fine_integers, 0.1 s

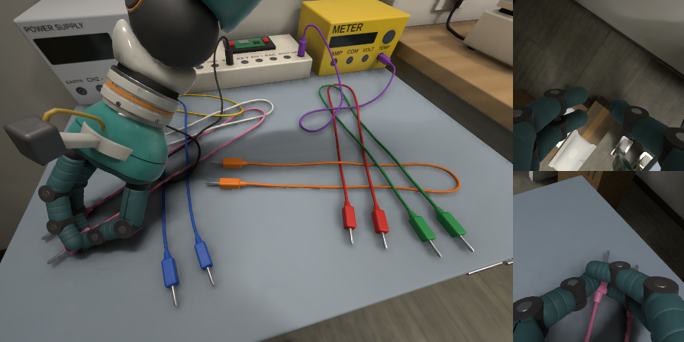R 306 142 19, -40 63 -67, 61 73 31, 0, tips 0 -7 143, 12 -2 142, -12 12 147. L 449 424 239, 13 31 -94, 53 -82 -20, 18, tips 0 18 146, 12 -18 147, -12 -17 147. Base. Head -15 52. Camera 180 -19 236, 59 -15 -79, -25 -97 0
30647,14244,1889,-6737,-23165,-7114,0,0,-676,14328,1152,-234,14195,-1152,1234,14713,44875,42375,23921,-27501,-7715,-3141,1844,0,1832,14592,1152,-1750,14696,-1152,-1694,14652,0,0,0,-2542,9131

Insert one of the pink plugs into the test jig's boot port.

30744,14218,2487,-6772,-23173,-7089,0,0,1935,12656,1151,-1597,13356,-1152,-1803,13086,44905,42398,23938,-27503,-7718,-3145,1822,0,1814,14588,1151,-1818,14685,-1151,-1683,14656,0,0,0,-2514,9124
